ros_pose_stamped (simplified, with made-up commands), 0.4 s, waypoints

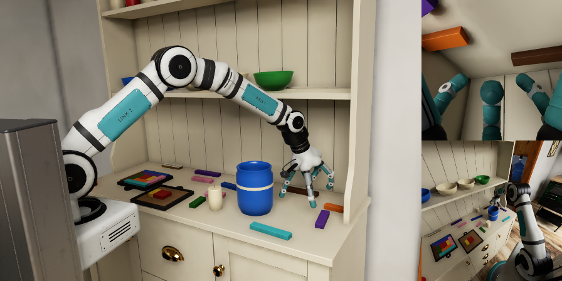R 647 -457 65, 31 -26 -91, 95 14 29, 105, tips 0 -119 127, 111 -37 130, 24 34 147, 13 -17 93, -39 -12 147. Base. Camera -454 -653 489, 86 46 -23, 45 -89 -6
pose: {position: {x: 0.6471, y: -0.4570, z: 0.0646}, orientation: {x: 0.654, y: 0.727, z: 0.008, w: 0.209}}
gripper: {position: 0.1052}
thumb: {thumb_x: 0.0000, thumb_y: -0.1189, thumb_z: 0.1269}
index: {index_x: 0.1112, index_y: -0.0367, index_z: 0.1296}
middle: {middle_x: 0.0243, middle_y: 0.0336, middle_z: 0.1467}
ring: {ring_x: 0.0127, ring_y: -0.0172, ring_z: 0.0934}
little: {little_x: -0.0390, little_y: -0.0124, little_z: 0.1471}
base: {forward: 0.0000, left: 0.0000, turn_left: 0.000}

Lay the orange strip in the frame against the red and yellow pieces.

pose: {position: {x: 0.6312, y: -0.4887, z: 0.0455}, orientation: {x: 0.846, y: 0.520, z: -0.026, w: 0.111}}
thumb: {thumb_x: 0.0000, thumb_y: -0.1191, thumb_z: 0.1277}
index: {index_x: 0.1111, index_y: -0.0375, index_z: 0.1296}
middle: {middle_x: 0.0243, middle_y: 0.0334, middle_z: 0.1468}
ring: {ring_x: 0.0128, ring_y: -0.0172, ring_z: 0.0931}
little: {little_x: -0.0397, little_y: -0.0128, little_z: 0.1463}
base: {forward: -0.0001, left: -0.0001, turn_left: 0.000}
